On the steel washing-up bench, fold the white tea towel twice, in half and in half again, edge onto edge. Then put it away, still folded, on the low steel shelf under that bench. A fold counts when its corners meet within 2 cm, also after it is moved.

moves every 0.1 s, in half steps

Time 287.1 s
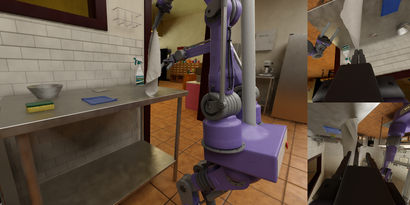C514 R513501511466534412593500463046e599461486 L496442486459581542419488443002e558449394

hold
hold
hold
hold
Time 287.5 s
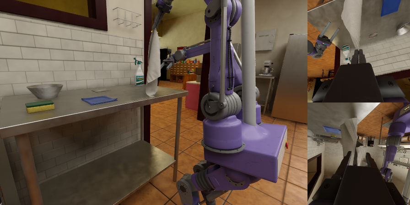C514 R513501511466534412593500463046e599461486 L496442486459581542419488443002e558449394

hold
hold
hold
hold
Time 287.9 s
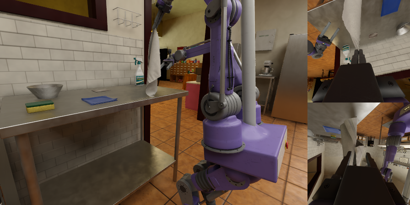C514 R513501511466534412593500463046e599461486 L496442486459581542419488443002e558449394

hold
R489504480504504498492
R480510459507508497488
R476512444
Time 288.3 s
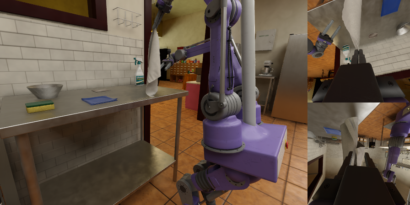C514 R511503505463537415592500460034e601459482 L496442486459581542419488443002e558449394

R475514441503502499493
R477512452
R482510463500500500484
R489506478
